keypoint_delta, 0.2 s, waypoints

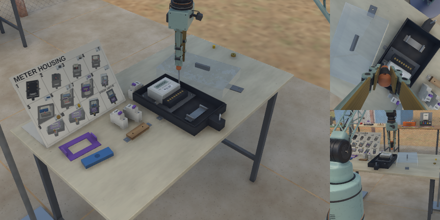R 70 781 1348, 0 100 0, -29 0 -96, 31. Camera 966, 0 62 78, 100 0 0

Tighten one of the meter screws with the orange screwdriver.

R501503500510500485487500516
